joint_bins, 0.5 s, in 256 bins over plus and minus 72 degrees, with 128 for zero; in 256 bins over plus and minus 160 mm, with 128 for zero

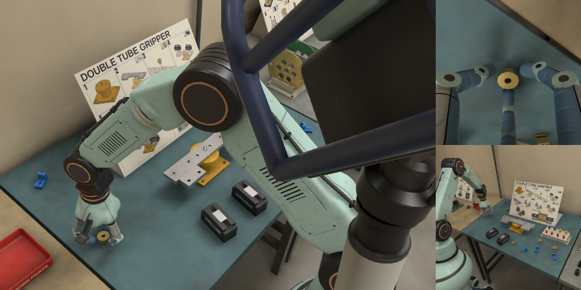R joints -16 35 100 -3 38 19, 476 140 26, -1 0 -100, 100 -1 -1, 35, tips 0 -26 146, 22 13 147, -22 13 146. Torso joints 273. Base. Camera -33 484 889, 39 -61 -69, -79 -60 8

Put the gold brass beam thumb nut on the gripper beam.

128 128 128 128 128 128 33 128 134 128 120 124 128 134 124 128 128 128 128 128
